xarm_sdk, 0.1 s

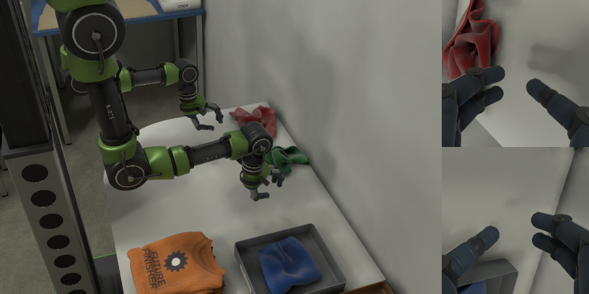R 515 -183 118, 54 19 -82, 75 32 57, 32, tips 0 -25 146, 12 24 147, -12 24 147. L 459 216 83, 64 -8 -76, -76 -21 -62, 22, tips 0 20 146, 12 -19 147, -12 -19 147. Base. Camera 61 -1103 1152, 23 72 -65, 95 -30 0
right.set_servo_cartesian([514.5, -182.7, 118.4, 145.0, 2.0, 111.9])
right.set_gripper_position(216)
right.move_thumb(0.0, -25.1, 145.9)
right.move_index(11.5, 24.0, 146.7)
right.move_middle(-11.5, 24.0, 146.7)
left.set_servo_cartesian([458.7, 216.1, 83.1, -141.0, -11.1, -83.7])
left.set_gripper_position(147)
left.move_thumb(0.0, 19.8, 146.0)
left.move_index(11.5, -18.9, 146.7)
left.move_middle(-11.5, -19.1, 146.8)
base.move(0.0, 0.0, 0.0)

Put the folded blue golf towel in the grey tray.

right.set_servo_cartesian([505.8, -234.3, 117.3, 149.9, 4.2, 103.7])
right.set_gripper_position(226)
right.move_thumb(0.0, -25.3, 145.9)
right.move_index(11.5, 24.2, 146.6)
right.move_middle(-11.5, 24.5, 146.7)
left.set_servo_cartesian([458.7, 216.3, 83.1, -141.0, -11.1, -83.7])
left.move_thumb(0.0, 19.9, 145.9)
left.move_index(11.5, -19.4, 146.7)
left.move_middle(-11.5, -19.2, 146.7)
